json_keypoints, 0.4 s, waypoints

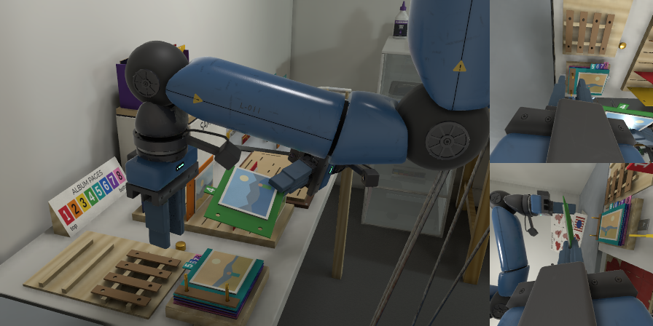R 296 140 157, 16 98 -8, 31 -12 -94, 4. L 365 324 146, 5 -3 -100, 15 -99 3, 25. Base. Camera -43 731 509, 51 -75 -42, -82 -57 0
{"right": {"points": [276.9, 22.2, 166.7, 292.8, 141.7, 168.7, 300.1, 138.8, 146.3]}, "left": {"points": [359.3, 327.5, 265.6, 368.6, 302.2, 146.5, 362.1, 346.3, 145.0]}, "base": [0.0, 0.0, 0.000]}

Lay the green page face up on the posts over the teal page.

{"right": {"points": [273.0, 59.5, 118.6, 300.4, 176.6, 113.6, 301.7, 173.8, 93.9]}, "left": {"points": [359.1, 327.4, 262.1, 365.6, 305.4, 142.2, 354.2, 348.6, 142.0]}, "base": [0.4, 0.0, 0.000]}
